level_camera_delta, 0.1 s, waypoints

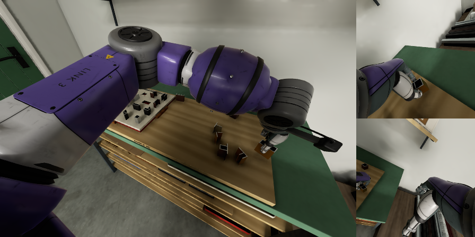R 422 27 -6, 0 100 0, 67 0 74, 96, tips 15 -12 123, 21 106 124, 4 106 125, -13 107 122. L 285 314 233, 0 100 0, -80 0 -59, 9, tips 15 -29 125, 15 -63 125, 7 -44 69, -10 -40 61. Base. Head 27 40. Camera 392, 0 64 77, 100 0 0

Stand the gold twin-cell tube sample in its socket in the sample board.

R500500500 L500476500500500500491t501493498i501506499m500500498r500499498 B500500500 E498495
